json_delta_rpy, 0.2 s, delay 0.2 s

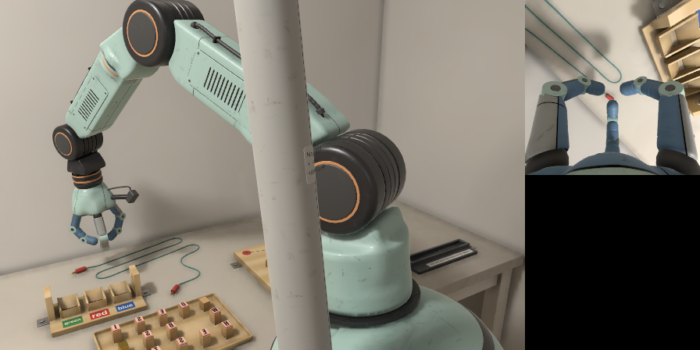R 581 2 83, 0 -9 -100, -5 99 -9, 25, tips 0 -21 133, 18 10 133, -18 10 133. Base. Camera -281 526 548, 58 -75 -31, -80 -60 -2

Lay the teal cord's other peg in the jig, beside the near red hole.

{"arm": {"position": {"x": 20.2, "y": 8.0, "z": -20.8}, "rotation": {"roll": -0.4, "pitch": 0.2, "yaw": -3.6}}}
